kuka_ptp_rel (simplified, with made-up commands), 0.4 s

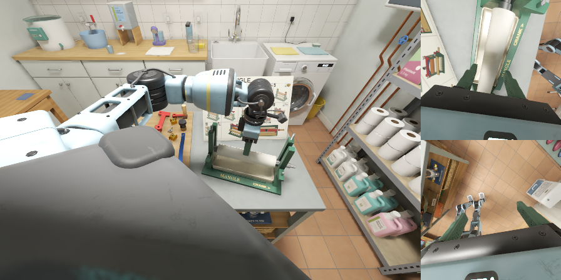R joints 14 116 21 131 121 -85 46, 307 -344 328, -1 0 -100, 0 -100 0, 110. L joints 98 44 -85 98 -96 89 -9, 501 232 142, 0 -1 -100, -89 -46 0, 59. Torso joints 474. Base. Head 45 46. Camera 125 57 575, 50 49 -72, 70 -71 0

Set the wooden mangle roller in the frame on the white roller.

R: PTP_REL {A1 0.47, A2 0.00, A3 0.15, A4 0.05, A5 0.24, A6 -0.24, A7 0.09}
L: PTP_REL {A1 9.06, A2 2.42, A3 3.22, A4 2.59, A5 7.83, A6 8.14, A7 1.16}
L: GRIP(65.7)
SET_torso({t1 -1.3})
